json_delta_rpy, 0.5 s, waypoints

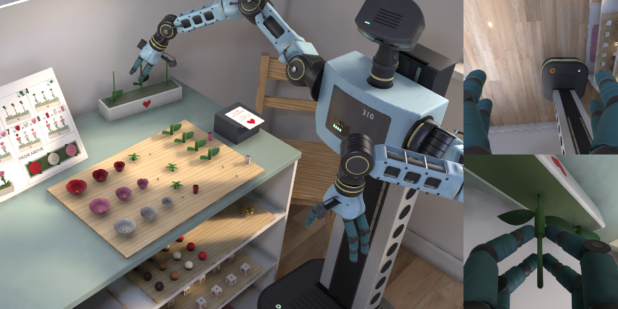R 284 -805 931, 34 -37 -87, 75 66 1, 7, tips 19 -13 131, 19 11 131, -19 7 130, -19 -7 130. L 447 233 1087, 0 0 -100, 0 -100 0, 112, tips 19 66 131, 19 -66 131, -19 -66 131, -19 66 131. Base. Camera 1291 760 2012, -55 -57 -61, -76 64 8

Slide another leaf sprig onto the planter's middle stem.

{"right": {"position": {"x": -0.4, "y": 0.2, "z": -28.4}, "rotation": {"roll": -0.1, "pitch": 0.0, "yaw": -0.1}, "grip": 0.00, "thumb": {"thumb_x": 0.0, "thumb_y": 3.2, "thumb_z": -1.0}, "index": {"index_x": 0.0, "index_y": -5.9, "index_z": -2.3}, "middle": {"middle_x": 0.0, "middle_y": -2.1, "middle_z": -0.9}, "ring": {"ring_x": 0.0, "ring_y": 2.1, "ring_z": -0.9}}, "left": {"position": {"x": 0.0, "y": -0.1, "z": 0.0}, "rotation": {"roll": 0.0, "pitch": -0.1, "yaw": 0.0}}, "base": {"forward": 0.0, "left": -0.1, "turn_left": 0.0}}
